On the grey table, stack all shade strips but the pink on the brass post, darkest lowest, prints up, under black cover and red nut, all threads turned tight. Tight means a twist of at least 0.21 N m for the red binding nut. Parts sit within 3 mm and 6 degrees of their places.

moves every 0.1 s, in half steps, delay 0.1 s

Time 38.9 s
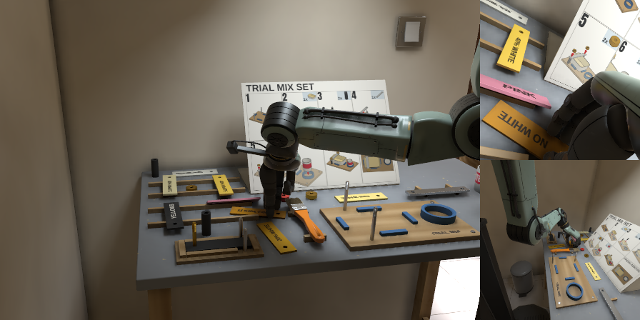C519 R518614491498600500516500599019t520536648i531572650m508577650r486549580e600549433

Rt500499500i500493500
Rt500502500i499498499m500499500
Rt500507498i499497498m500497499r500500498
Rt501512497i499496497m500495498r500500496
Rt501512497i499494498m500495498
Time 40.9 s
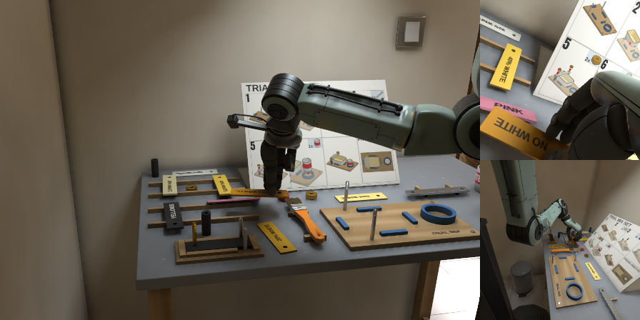C519 R517599491497600500515500599016t518537649i531568650m508575649r486551568e600549433

R480470485500462500500
R476486481500450500500
R472494480500444500500
R471498481500442500500
R472502480500440503500
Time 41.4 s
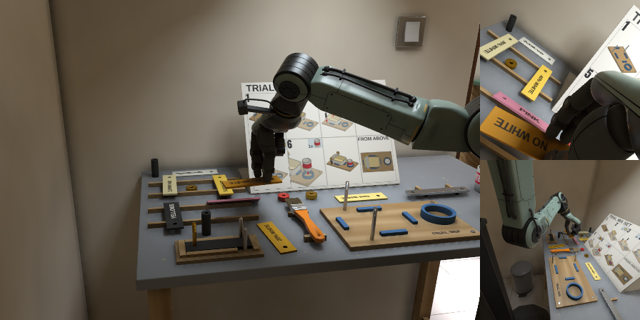C519 R512591486498600499476500597016t518537649i531568650m508575649r486551568e605549431

R471502478500440503500
R471500478500440503500
R471500481500440503500
R471502481499442501500
R471502481499442501500
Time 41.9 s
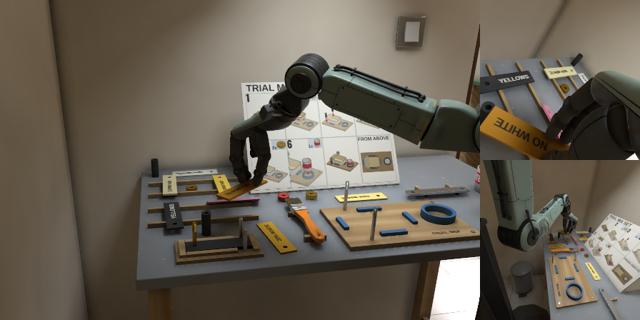C519 R504591481499600499427500568016t518537649i531568650m508575649r486551568e607549430

R471500481499440501500
R471500481499440501500
R471502481499440501500
R471502481499440501500
R472502483499440501500
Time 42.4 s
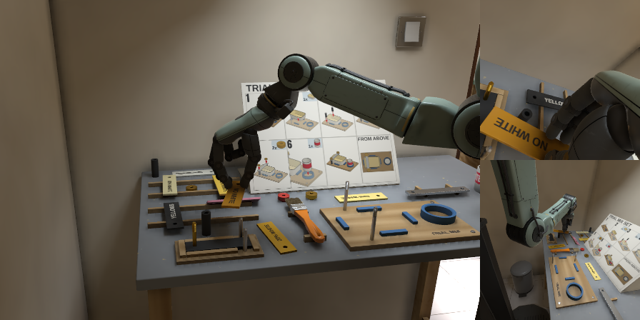C519 R496591475500600498402500518016t518537649i531568650m508575649r486551568e600549434

R471502484499442501500
R471500484497442500500
R472500483499440499500
R472502483499440499500
R471502484497440500500
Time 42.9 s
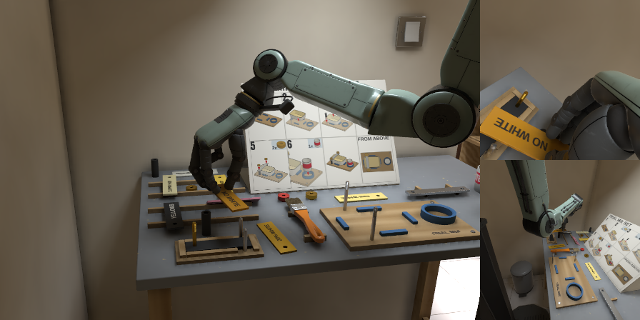C519 R488592470500600498408500462016t518537649i531568650m508575649r486551568e586546443

R471500484497440500500
R471500484499440499500
R472500483500440500500
R472500483500442500500
R472500483499442499500
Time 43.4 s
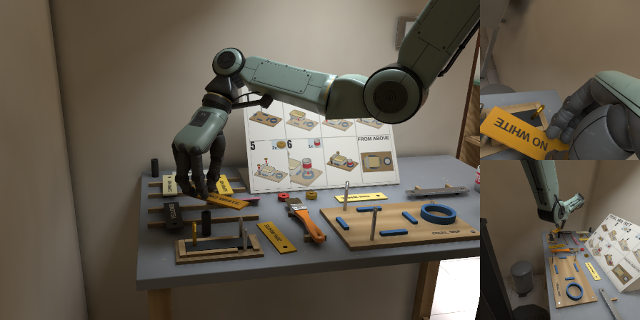C519 R480592466502600499444500417016t518537649i531568650m508575649r486551568e567538453

R472500485499442499500
R472500485500442500500
R475500485500446500500
R476498487500452500500
R482498490500462500500
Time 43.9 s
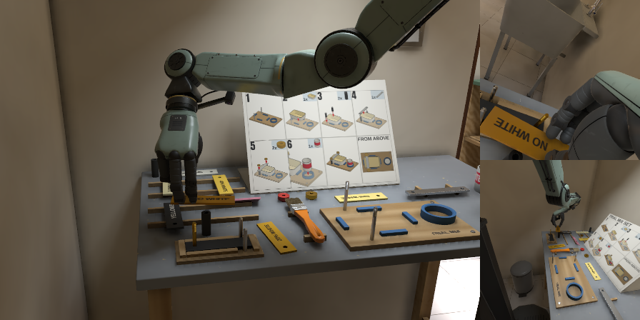C519 R472593461503600499496499400016t518537649i531568650m508575649r486551568e544523458

R489500494500474500500
R494500497500484500500
R499498499
hold
hold
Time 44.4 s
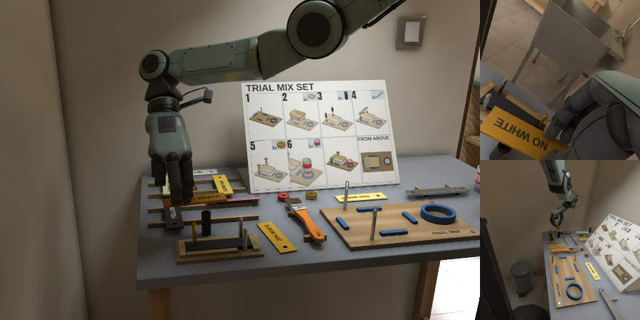C519 R469593460503600500519499402016t518537649i531568650m508575649r486551568e534512459

hold
R513502488500504500500
R525504474501506499500
R536506462501508499500
R540506458500510500500
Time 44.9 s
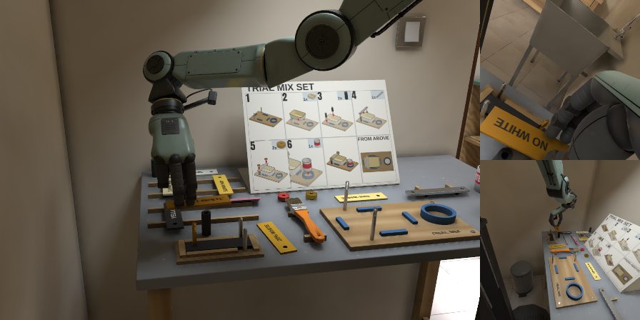C519 R472593456503600501515500401016t518537649i531568650m508575649r486551568e542522455

R540508458499510499500
R535508464499508499500
R520512478499504499500
R510516490499502499500
R503514497
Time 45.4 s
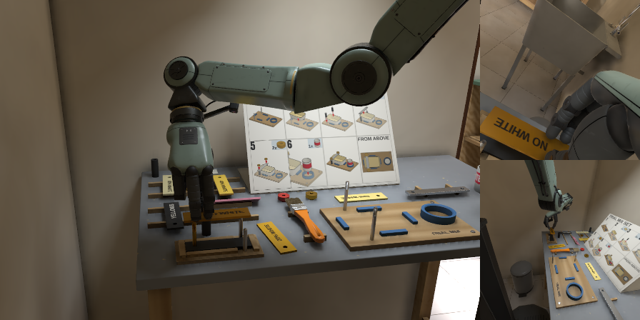C519 R481595447504600500509500400016t518537649i531568650m508575649r486551568e552531449

R501510499
R500506500
R500504500
R500502500
hold
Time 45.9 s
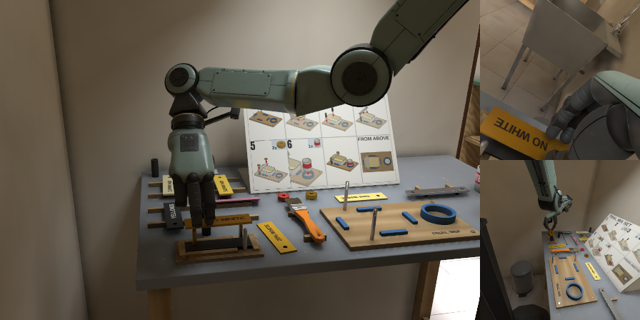C519 R481598447504600500508499400016t518537649i531568650m508575649r486551568e552531449

hold
R500506500
R500514500
R500520500
R500526500
R501530501
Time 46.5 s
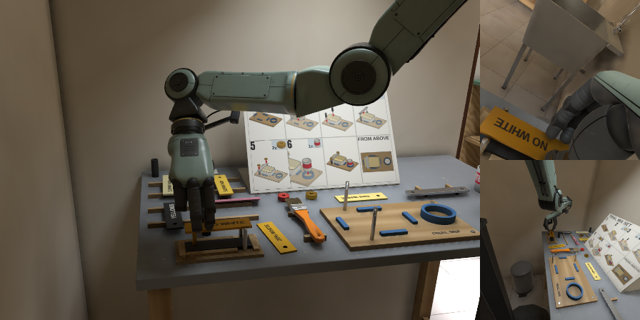C519 R481602447504600500508499400016t518537649i531568650m508575649r486551568e551530450

R501532501
R500528500
R500524500
R500516500
R500508500
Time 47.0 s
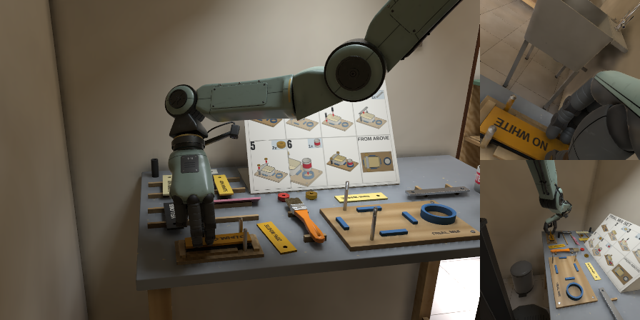C519 R481609447504600499508499400016t518537649i531568650m508575649r486551568e549529450

hold
hold
Ri499495498r500501499
Rt502506498i499501499m500500499r500500502
Rt502495499i500510500m500508500r500499506
Rt502488500i501516500m500512500r500496509
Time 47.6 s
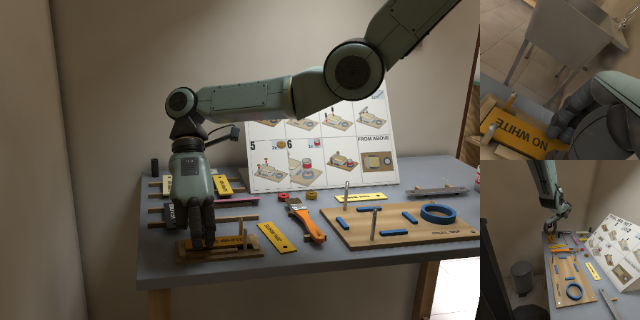C519 R481610447504600500508499400016t518537648i531569650m508575649r486551568e549528450

Rt501486501i500513500m500511501r500497508
Rt500487501i500511500r500499506
hold
Rt500499500
Rt500502500
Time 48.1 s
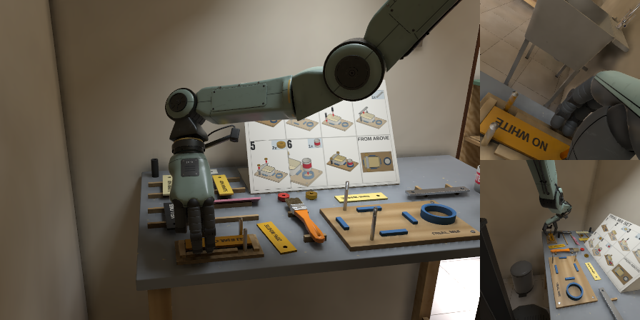C519 R481610447504600500508499400047t519522649i531588650m508588650r486548579e549528450

hold
R500496500
R500488500
R503478500
R503462500
R503446500500502500500
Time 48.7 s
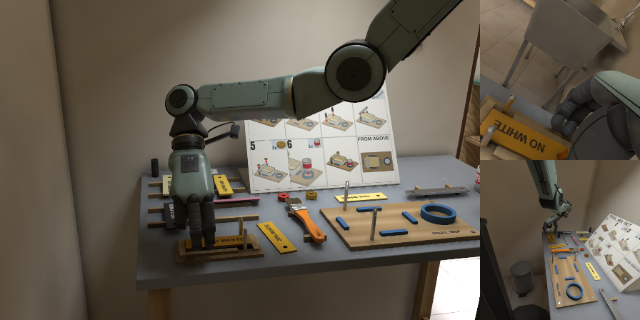C519 R481606447504600500508499400045t520524649i531588650m508588650r486548579e551530450

R507440502500506500500
R514444503500514500500
R528460509499528499500
R541476513499540499500
R551490515500548500500
